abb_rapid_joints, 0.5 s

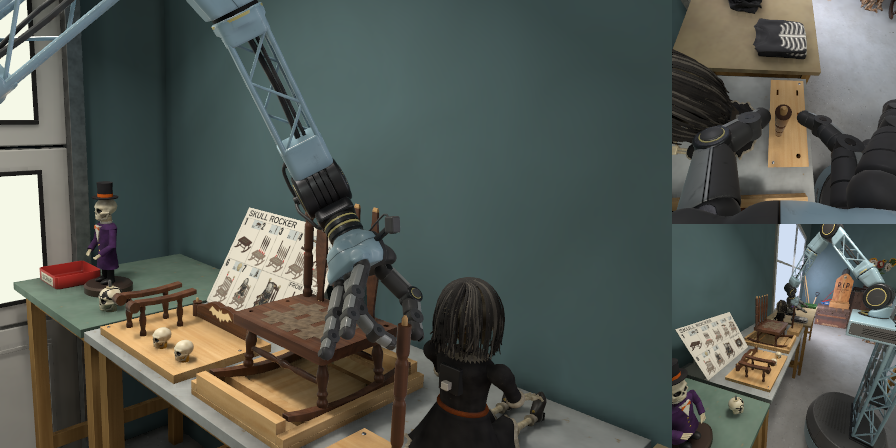R joints 17 42 4 109 98 -46 46, 690 -345 237, 8 -71 -70, -99 -15 4, 36, tips 0 -30 176, 30 124 157, 0 29 178, -30 123 159. Torso joints 586. Camera 108 -1022 589, 55 81 -21, 83 -55 4
MoveAbsJ [17.0,41.5,4.3,109.4,98.3,-45.7,45.9], vmax, fine, tool0;
g_MoveTo 35.6;
Set_thumb [0.0,-30.4,175.6];
Set_index [30.3,124.4,157.1];
Set_middle [0.0,28.6,177.8];
Set_ring [-30.3,122.8,158.7];
Set_torso [586.1];

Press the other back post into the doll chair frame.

MoveAbsJ [17.1,41.5,4.4,109.3,98.5,-45.6,45.6], vmax, fine, tool0;
g_MoveTo 27.3;
Set_thumb [0.0,-26.4,175.6];
Set_index [30.3,124.5,157.0];
Set_middle [0.0,24.6,177.8];
Set_ring [-30.3,125.0,156.6];
